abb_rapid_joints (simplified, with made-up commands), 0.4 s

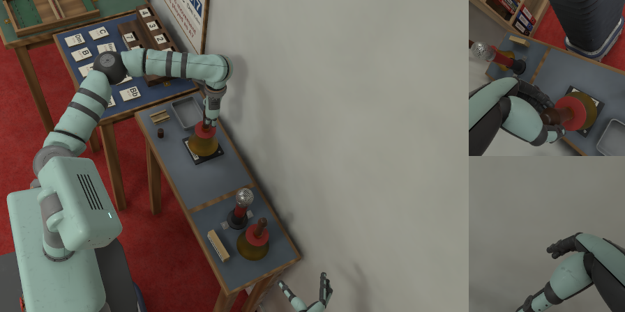R joints 42 87 -9 110 -84 39 -123, 543 -250 373, 20 93 -31, 98 -20 6, 81, tips 13 -10 103, 18 89 104, 3 90 105. L joints 101 75 -82 78 149 -108 -40, 544 355 205, 8 45 -89, 14 88 45, 26, tips 14 -21 104, 18 -59 105, 3 -59 105. Torso joints 205. Base. Camera 167 -432 1416, 28 44 -85, 92 -36 12
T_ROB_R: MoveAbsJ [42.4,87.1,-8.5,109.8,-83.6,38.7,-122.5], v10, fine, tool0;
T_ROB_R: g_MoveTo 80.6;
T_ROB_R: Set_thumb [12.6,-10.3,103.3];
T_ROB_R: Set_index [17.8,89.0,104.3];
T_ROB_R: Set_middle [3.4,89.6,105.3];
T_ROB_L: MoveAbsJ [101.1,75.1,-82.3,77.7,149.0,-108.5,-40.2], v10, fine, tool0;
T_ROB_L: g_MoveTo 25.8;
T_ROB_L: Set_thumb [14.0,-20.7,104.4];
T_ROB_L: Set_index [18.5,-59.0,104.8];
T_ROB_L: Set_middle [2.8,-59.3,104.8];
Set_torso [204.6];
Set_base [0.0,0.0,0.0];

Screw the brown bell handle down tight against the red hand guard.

T_ROB_R: MoveAbsJ [42.4,87.0,-8.6,109.8,-83.7,38.6,-122.5], v10, fine, tool0;
T_ROB_L: MoveAbsJ [95.8,74.1,-73.3,79.9,153.3,-126.3,-80.5], v100, fine, tool0;
T_ROB_L: g_MoveTo 11.1;
T_ROB_L: Set_thumb [13.8,-35.4,100.4];
T_ROB_L: Set_index [17.7,-49.5,102.7];
T_ROB_L: Set_middle [3.4,-54.1,102.9];
